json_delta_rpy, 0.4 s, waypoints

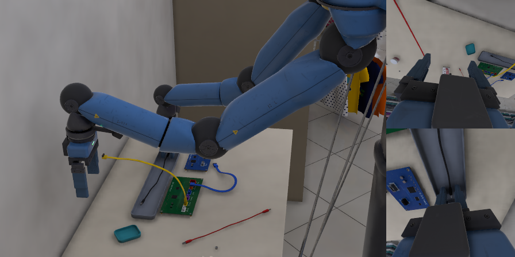R 564 -371 21, 0 0 -100, 100 -7 0, 22. L 671 193 279, 0 0 -100, 0 -100 0, 94. Base. Camera 264 1379 1083, 10 -87 -48, -99 -10 -3

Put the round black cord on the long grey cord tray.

{"right": {"position": {"x": -0.4, "y": -0.4, "z": 72.0}, "grip": 0.58}, "left": {"position": {"x": -0.1, "y": 0.1, "z": 0.1}}, "base": {"forward": 0.1, "left": 0.0, "turn_left": 0.0}}
